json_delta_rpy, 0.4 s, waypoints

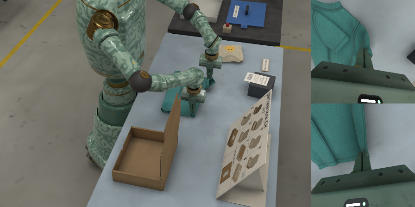R 477 -188 29, 0 0 -100, 100 8 0, 2. L 502 41 72, -1 -1 -100, 100 8 -1, 2. Base. Camera 807 -1626 1366, -25 71 -66, 94 33 -1

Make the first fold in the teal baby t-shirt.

{"right": {"position": {"x": -11.0, "y": -1.4, "z": 4.8}, "rotation": {"roll": -0.4, "pitch": -0.3, "yaw": 0.0}, "grip": 0.00}, "left": {"position": {"x": -40.2, "y": -3.5, "z": 16.2}, "rotation": {"roll": 0.4, "pitch": 0.1, "yaw": 0.2}, "grip": 0.00}, "base": {"forward": 0.0, "left": -0.1, "turn_left": 0.0}}
